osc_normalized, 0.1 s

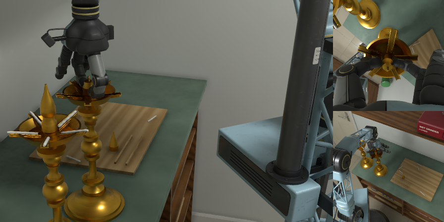R 290 528 331, 0 1 -100, 99 11 0, 25, tips 0 -28 157, 30 119 162, 0 21 159, -30 120 161. Base. Camera -689 796 756, 81 -39 -43, -42 -91 3

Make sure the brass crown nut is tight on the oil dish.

[0.000, 0.000, 0.000, 0.000, 0.000, 0.000, 0.88, 0.000, 0.009, -0.003, 0.000, -0.019, 0.015, 0.000, -0.012, -0.004, 0.000, -0.021, 0.014, 0.000, 0.000, 0.000]
